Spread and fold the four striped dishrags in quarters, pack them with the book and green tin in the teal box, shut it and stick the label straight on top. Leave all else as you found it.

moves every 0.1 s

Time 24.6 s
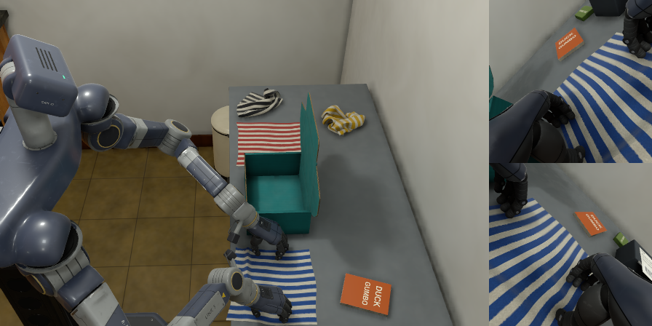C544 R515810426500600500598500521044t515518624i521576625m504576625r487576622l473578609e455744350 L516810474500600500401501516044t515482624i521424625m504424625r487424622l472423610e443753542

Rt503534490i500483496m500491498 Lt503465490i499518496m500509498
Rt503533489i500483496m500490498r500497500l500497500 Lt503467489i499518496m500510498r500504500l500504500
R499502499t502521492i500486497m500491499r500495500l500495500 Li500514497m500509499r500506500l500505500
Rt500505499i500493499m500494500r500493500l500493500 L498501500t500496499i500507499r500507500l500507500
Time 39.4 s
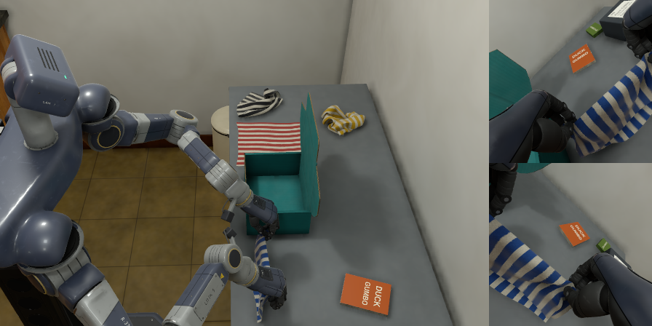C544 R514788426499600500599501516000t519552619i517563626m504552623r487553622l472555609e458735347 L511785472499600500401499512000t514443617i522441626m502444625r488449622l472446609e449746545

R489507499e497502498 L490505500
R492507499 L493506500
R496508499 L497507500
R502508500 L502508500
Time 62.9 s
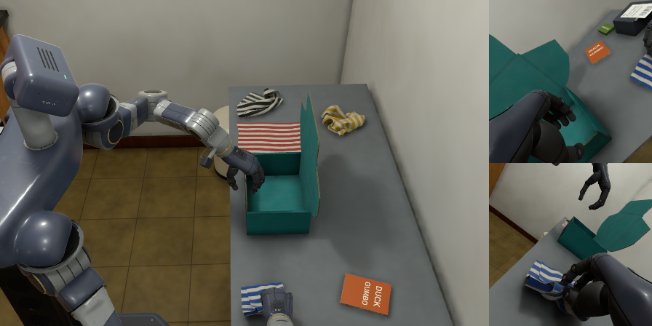C544 R516803424499591540497460591000t518550620i529558626m503555625r487551622l473553609e451751353 L499764499500600500401500516036t515479624i521428625m504428625r487427622l472425609e427738563

R499509488502500500500
R499508490
R499506491
R500504493
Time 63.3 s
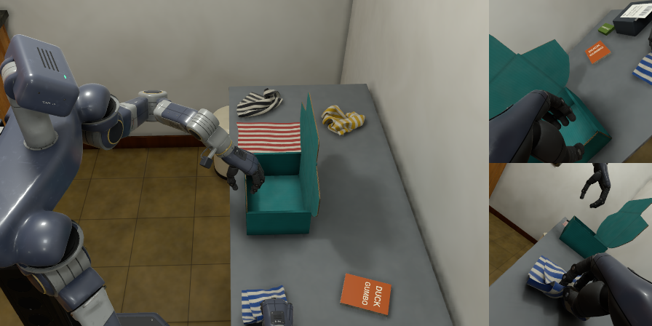C544 R516806420499591542497458591000t518550620i529558626m503555625r487551622l473553609e450753353 L499764499500600500401500516036t515479624i521428625m504428625r487427622l472425609e427738563

R500503496501500500500
R499501498
hold
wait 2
R499499500t502523487i491480492m501492496r500501500l500501500
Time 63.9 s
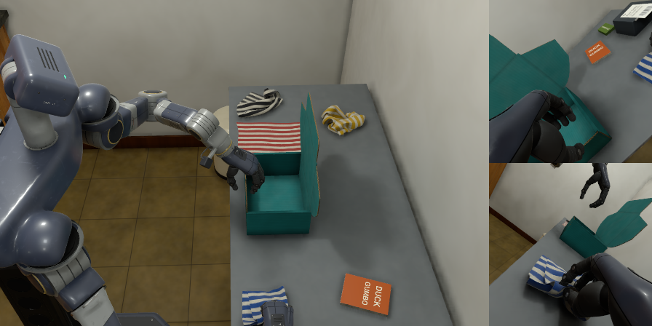C544 R516807419499591542497458590000t518550620i529558626m503555625r487551622l473553609e449753353 L499764499500600500401500516036t515479624i521428625m504428625r487427622l472425609e427738563

R499498500t499509495i492487495m501497498r500504500l500504500
R499498500t498484503i494502499m501510500r500511500l499513500
R499498500t498474504i495511499m501514500r500514500l500516500
Rt499472504i496512499m501515501r500510499l501510500
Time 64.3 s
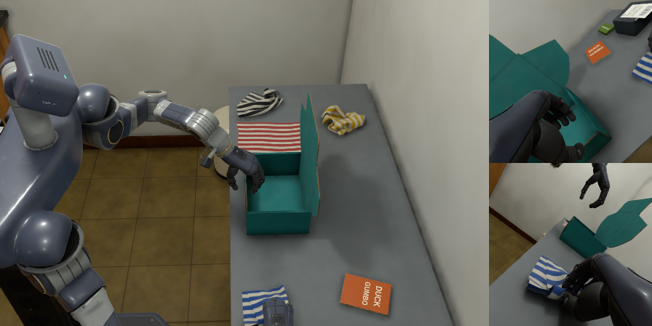C544 R516806419499591542497458591010t515537623i522562625m504563624r487561622l472565610e449753353 L499764499500600500401500516036t515479624i521428625m504428625r487427622l472425609e427738563

Rt499483502m500508501r500510500l501508500
Rt500495500i500503500m500502500l500504500
Rt500501500i501499500
hold
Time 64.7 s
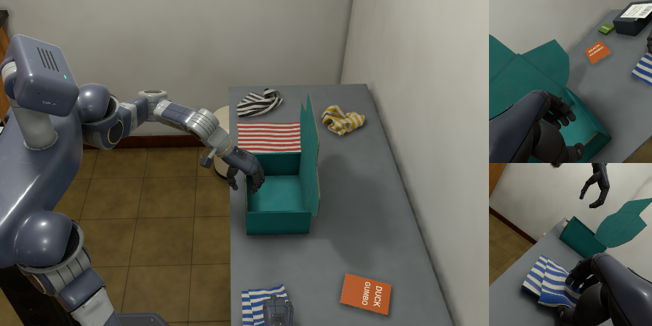C544 R516806419499591542497458591033t515523624i521570625m504571625r487570622l473572609e449753353 L499764499500600500401500516036t515479624i521428625m504428625r487427622l472425609e427738563

Rt500499500i500501500m500501500r500502500l500503500
hold
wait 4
R499496496499501500500
R499493493498501500500
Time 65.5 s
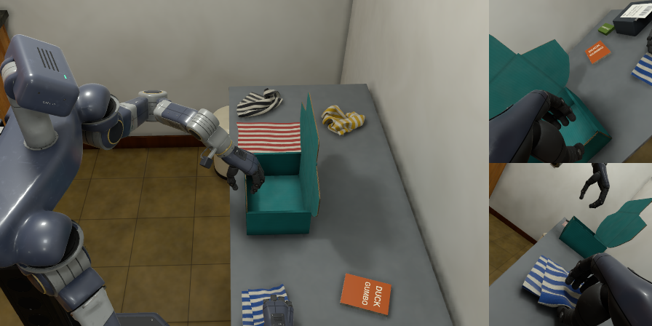C544 R516806418500591542498458591035t515521624i521572625m504572625r487572622l473575609e449753353 L499764499500600500401500516036t515479624i521428625m504428625r487427622l472425609e427738563

R499490489497501500500
R499488487497502501500e498491489
R499486490497504501500e497490488
R499484494495505500500
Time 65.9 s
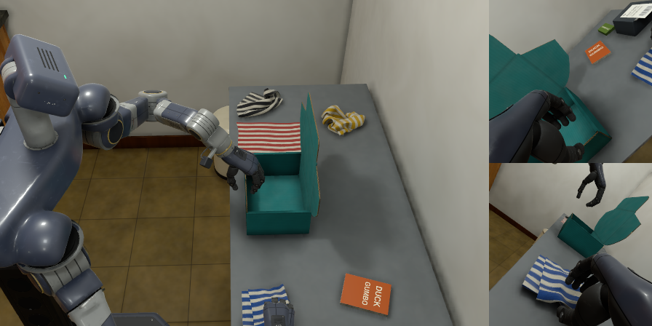C544 R516801414500593538502462593035t515521624i521572625m504572625r487572622l473575609e447749348 L499764499500600500401500516036t515479624i521428625m504428625r487427622l472425609e427738563

R499481496494508500500
R498480498494511501500
R497479499493513501500
R497480500493515501500
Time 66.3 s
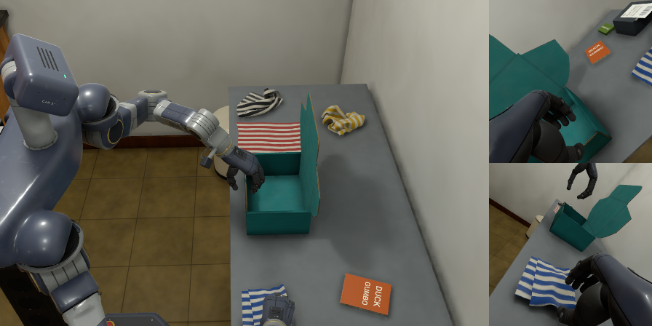C544 R515792412504596528517472595035t515521624i521572625m504572625r487572622l473575609e443746341 L499764499500600500401500516036t515479624i521428625m504428625r487427622l472425609e427738563

R497481501494516501500e492485484
R497482501495517501500e495481484
R497483500495517502500
R497484500496516502500
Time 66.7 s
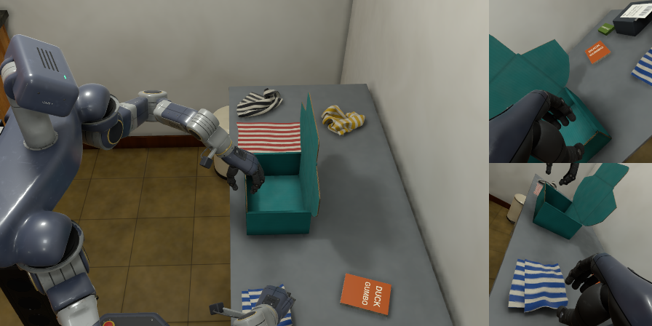C544 R515785412508598517541481589035t515521624i521572625m504572625r487572622l473575609e440738334 L499764499500600500401500516036t515479624i521428625m504428625r487427622l472425609e427738563

R498486501496515502500
R497487502496515503500
R497487502497515503500
R497488502497515503500
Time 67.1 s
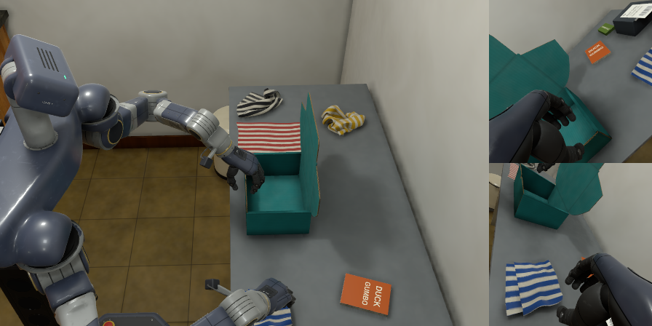C544 R514779412507599510561488578035t515521624i521572625m504572625r487572622l473575609e441729331 L499764499500600500401500516036t515479624i521428625m504428625r487427622l472425609e427738563

R497489503497515503500e508482498
R497489504498515502500e509485501
R496489504498515502500e509490503
R496490504498515503500e511492505
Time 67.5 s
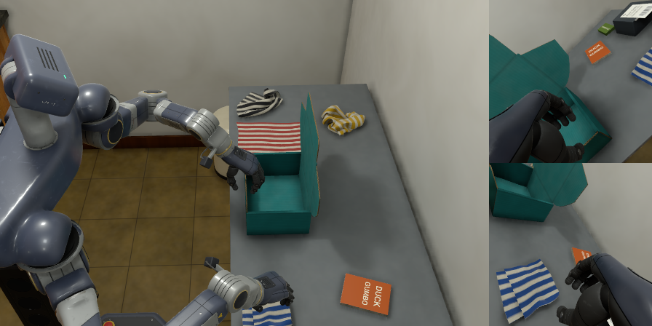C544 R513774414505600504577493563035t515521624i521572625m504572625r487572622l473575609e444723331 L499764499500600500401500516036t515479624i521428625m504428625r487427622l472425609e427738563

R497491505498515503500
R497491505498516502500
R497492504499515502500
R497494504499513502500
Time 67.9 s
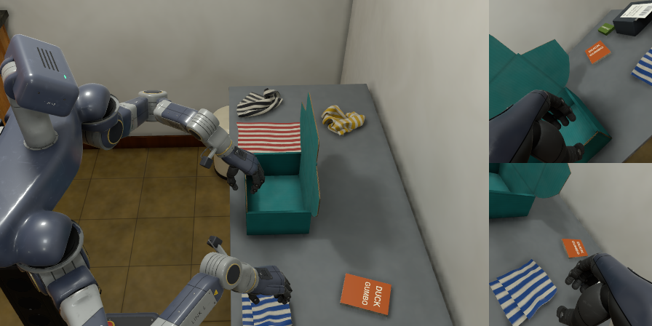C544 R512771415502600501590498543035t515521624i521572625m504572625r487572622l473575609e449721334 L499764499500600500401500516036t515479624i521428625m504428625r487427622l472425609e427738563

R497495504499511502500
R497496504499509501500
R497498503500507501500
R498498502500505501500
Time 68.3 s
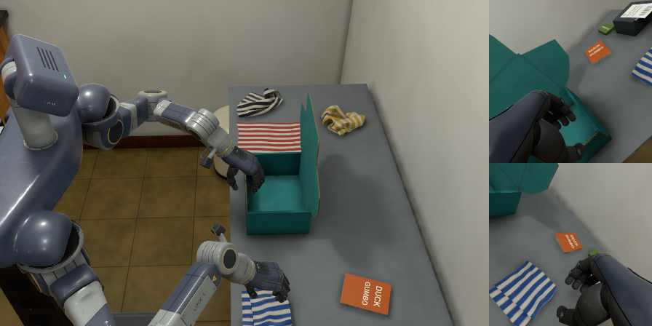C544 R511769417500600500595500530035t515521624i521572625m504572625r487572622l473575609e453721337 L499764499500600500401500516036t515479624i521428625m504428625r487427622l472425609e427738563

hold
hold
hold
B500501500
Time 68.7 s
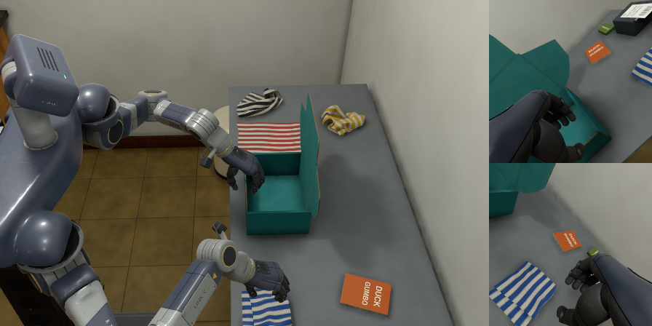C544 R511769417499600500596501528035t515521624i521572625m504572625r487572622l473575609e454721337 L499764499500600500401500516036t515479624i521428625m504428625r487427622l472425609e427738563

B500506500
B500513500
B500519500
B500525499
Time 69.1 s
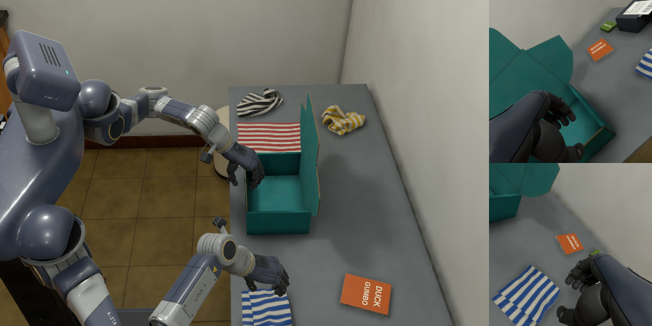C544 R511769423499600500596501528035t515521624i521572625m504572625r487572622l473575609e454721342 L499764505500600500401500516036t515479624i521428625m504428625r487427622l472425609e427738568

R498499503 B500532499
B500538499
B500542500
B500547499
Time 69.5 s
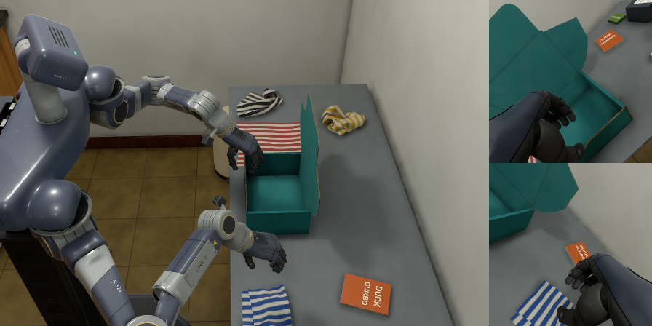C544 R510769440499600500596501528035t515521624i521572625m504572625r487572622l473575609e453721358 L499764523500600500401500516036t515479624i521428625m504428625r487427622l472425609e427738584

B500551499
B500556499
B500559499
B500562499
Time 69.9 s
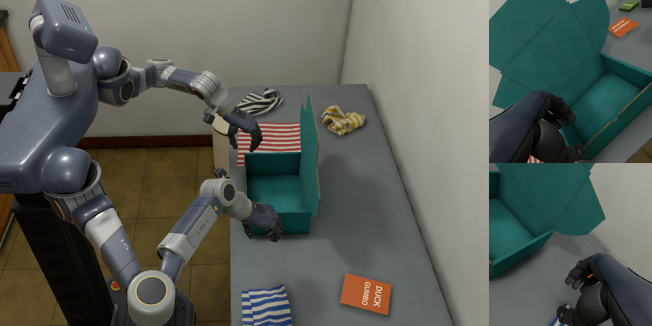C544 R510769465499600500596501527035t515521624i521572625m504572625r487572622l473575609e452721383 L498764548500600500401500516036t515479624i521428625m504428625r487427622l472425609e427738608

B501564499
B501567499
B500568499
B500568499
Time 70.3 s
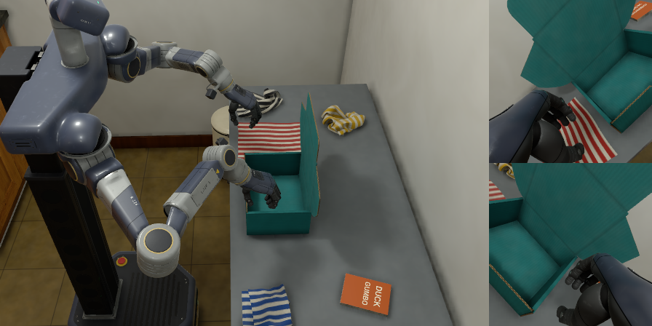C544 R510769495499600500596501527035t515521624i521572625m504572625r487572622l473575609e452721412 L498764578500600500401500516036t515479624i521428625m504428625r487427622l472425609e427738638

B500568498
B500568498
B500566499
B500564499
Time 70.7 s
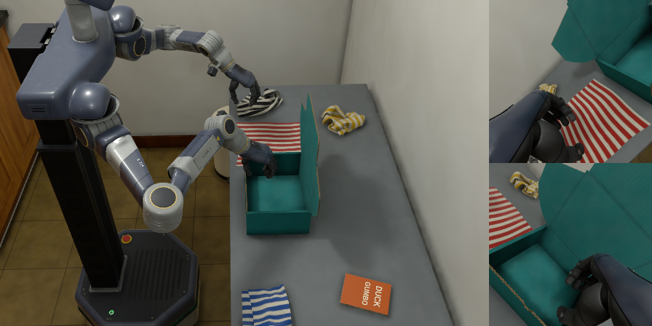C544 R509769525499600499596501527035t515521624i521572625m504572625r487572622l473575609e451721442 L498764607500600500401500517036t515479624i521428625m504428625r487427622l472425609e427738668

B500562499
B500559499
B500555499
B500551499
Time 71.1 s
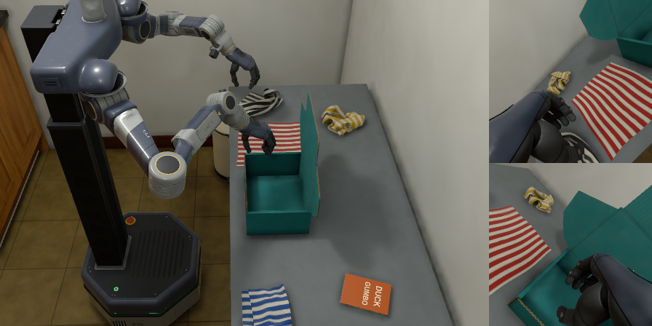C544 R509769550499600499596501526035t515521624i521572625m504572625r487572622l473575609e451721468 L498764633500600500402500517036t515479624i521428625m504428625r487427622l472425609e428738694

B501547499
B501542499
B500536499
B500531500
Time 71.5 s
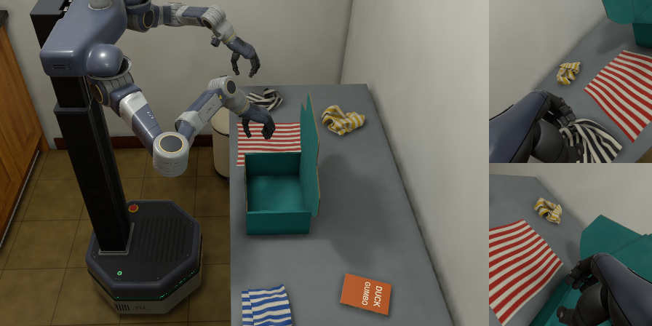C544 R509769568499600499597501526035t515521624i521572625m504572625r487572622l473575609e450721487 L499764651500600500402500518036t515479624i521428625m504428625r487427622l472425609e428738713

B500525500
B500518500
B500512499
B500506500
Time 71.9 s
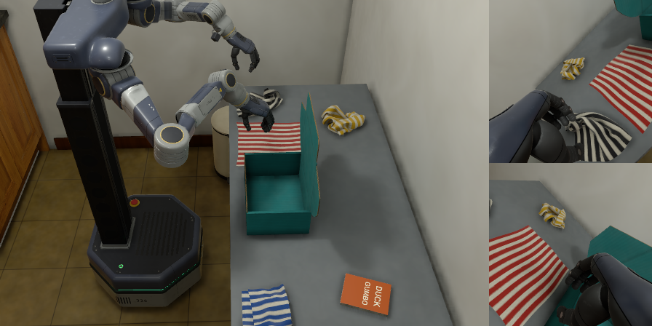C544 R509769575499600499597501526035t515521624i521572625m504572625r487572622l473575609e450721496 L499764658500600500402500518036t515479624i521428625m504428625r487427622l472425609e428738722

L499499498
hold
hold
hold
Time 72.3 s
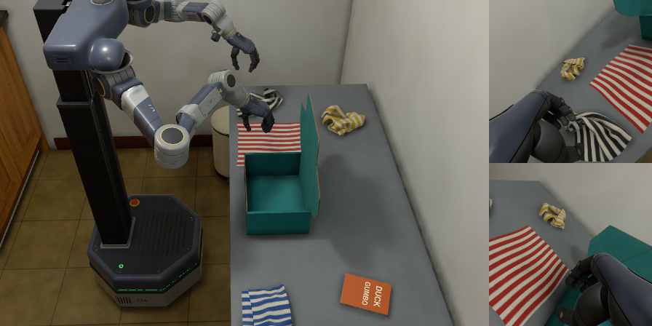C544 R509769575499600500597501526035t515521624i521572625m504572625r487572622l473575609e450721496 L499764657500600500402500518036t515479624i521428625m504428625r487427622l472425609e428738722

hold
R500500501 L501501498
R501501501500501500500 L504502493t500499500
R503502502 L506504489
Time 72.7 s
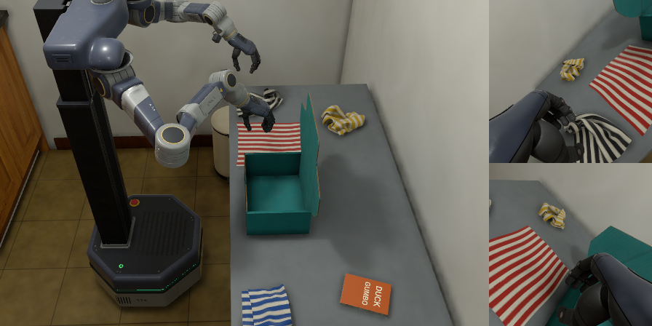C544 R510769575499600499597501525035t515521624i521572625m504572625r487572622l473575609e451721497 L500765656500600500402500517036t515478624i521428625m504428625r487427622l472425609e430738722

R504503503500501500500 L508506487500499500500
R505504503500502500500 L511508485
R506506504500502499500 L512510483500499500500
R506508504500502499500 L513512481
